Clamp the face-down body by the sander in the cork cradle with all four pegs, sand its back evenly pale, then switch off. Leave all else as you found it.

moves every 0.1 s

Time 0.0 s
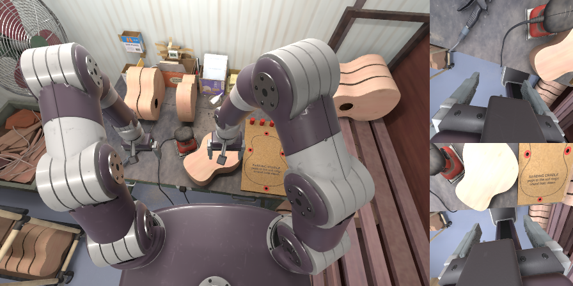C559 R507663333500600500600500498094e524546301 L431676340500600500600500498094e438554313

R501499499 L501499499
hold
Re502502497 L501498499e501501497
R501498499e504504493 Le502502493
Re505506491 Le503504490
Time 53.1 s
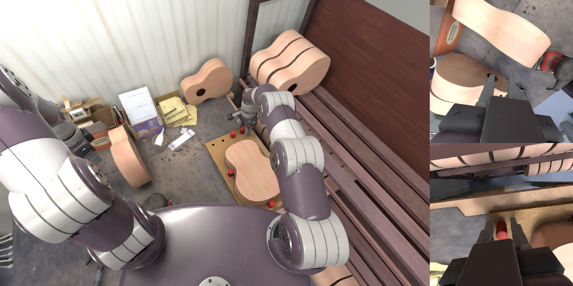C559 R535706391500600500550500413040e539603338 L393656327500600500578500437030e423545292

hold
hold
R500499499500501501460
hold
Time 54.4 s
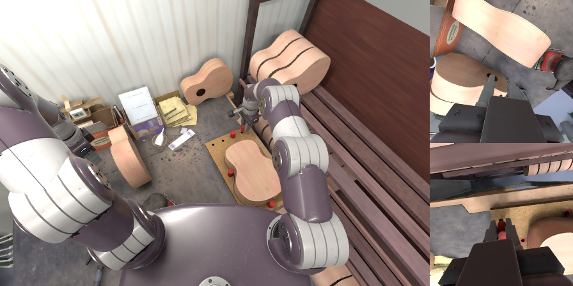C559 R536698390500600501550501413020e540597337 L393656327500600500578499437030e424545292

R517469481
R527479472
R533490466
R534497465
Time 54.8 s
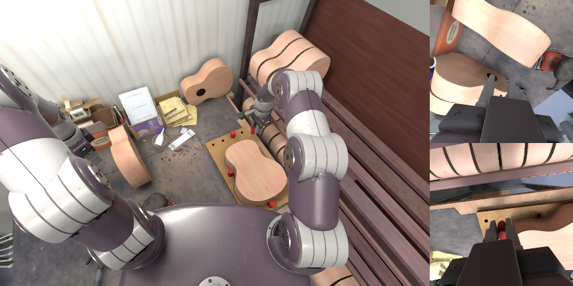C559 R546691379499600501550501413020e545582333 L393656327501600500578499437030e423545293

R535500464
R535500463
R534500465
R531502467
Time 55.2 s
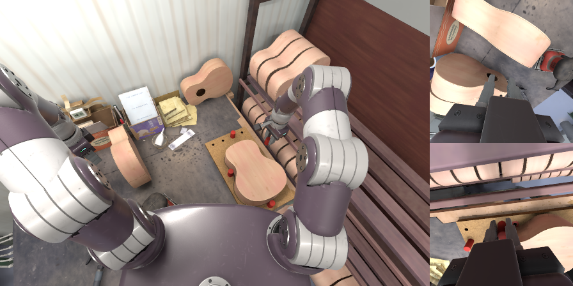C559 R560691365499600501550501413020e554574328 L393656327500600500578499437030e423545293

R523509476
R513514486 L500499499
R506511494
hold
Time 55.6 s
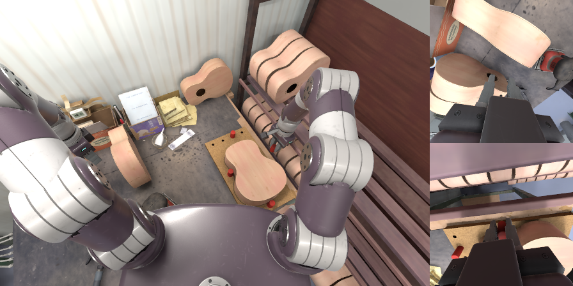C559 R565695359500600500550500413020e559576327 L393656327500600500578500437030e423545293

hold
hold
hold
hold
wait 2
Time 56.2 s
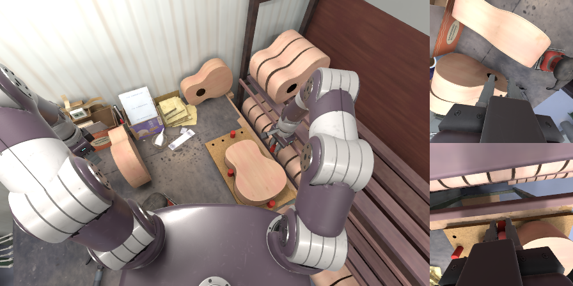C559 R565695359500600500550500413020e559576327 L393656327500600500578500437030e423545293

R493502495
R485505490
R478507486
R476508485
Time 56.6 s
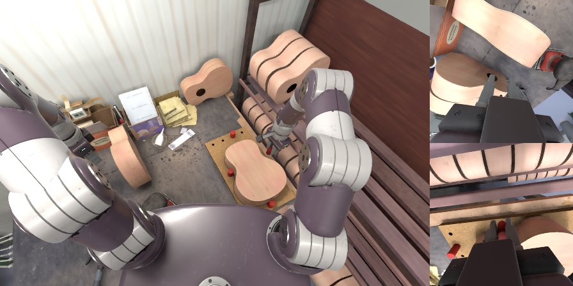C559 R560697356500600500550500413020e555576327 L393656327500600500578500437030e423545293

R479510488
R485511492
R493509495
R498506497
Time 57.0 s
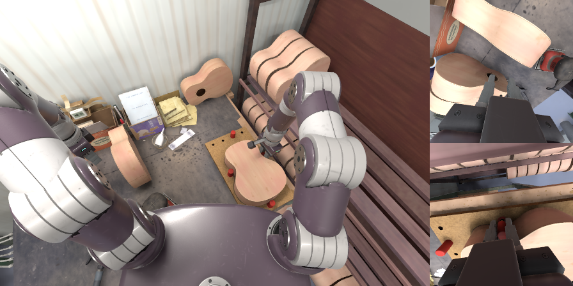C559 R553702353500600500550500413020e551578328 L393656327500600500578500437030e423545293

R500505498
R500506499
R500508499
R500511498
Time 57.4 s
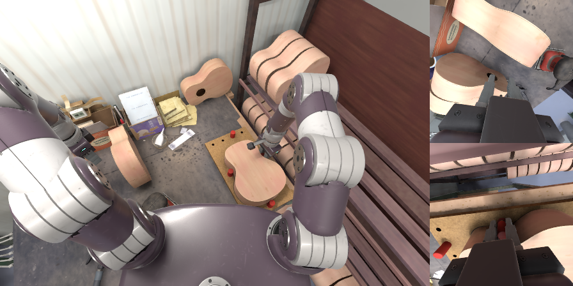C559 R553704353500600500550500413020e551580329 L393656327500600500578500437030e423546293

R500510499
R500507499
hold
hold
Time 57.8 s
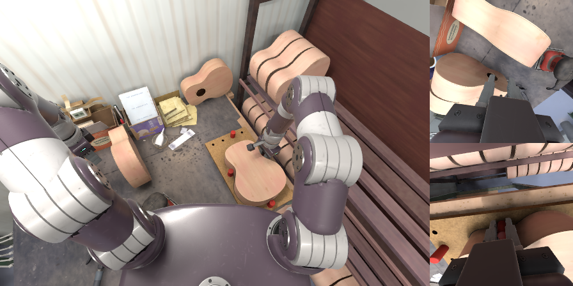C559 R553706353500600500550500413020e552582330 L393656327500600500578500437030e423546293

hold
R500504499500500500510
R501503499500500500509
R503502501
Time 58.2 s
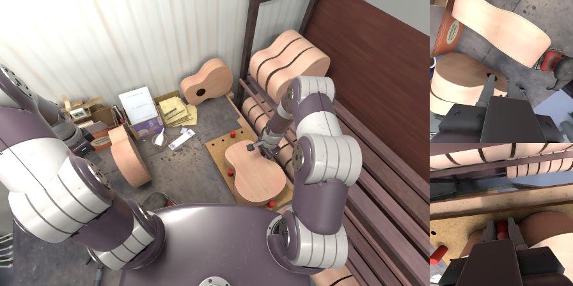C559 R553707353500600499550499413029e552583330 L393656327500600500578499437030e423546293

R505494502
R503482500501496500500
R501469499501491500500
R500457500500487500500
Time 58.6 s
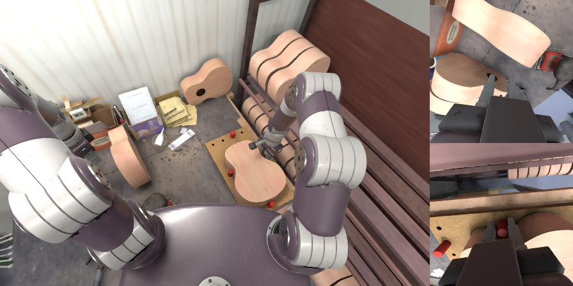C559 R554702353500600500553500415029e552577327 L393656327500600500578500437030e423545293

R498453501500484500500
R489463509499477500500
R479479519499471500500
R473492525499468500500
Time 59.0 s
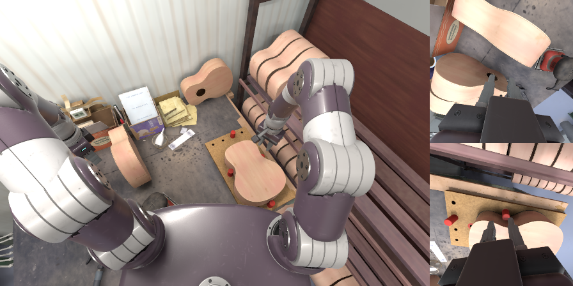C559 R551686357500600500575500434029e548567323 L393656327500600500578500437030e423545293

R471499527500467500500
R469501527500467500500
R469501527500468500500
R470501528501467501500
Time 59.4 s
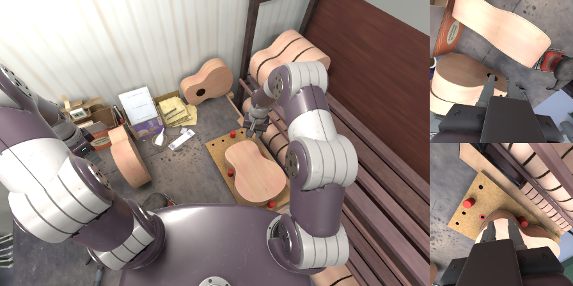C559 R537685369501600499598499482029e540572327 L393656327500600500578500437030e423545293

R470502528501467501500
R470502527501468501500
R472501525501470500500
R478501521501475500500
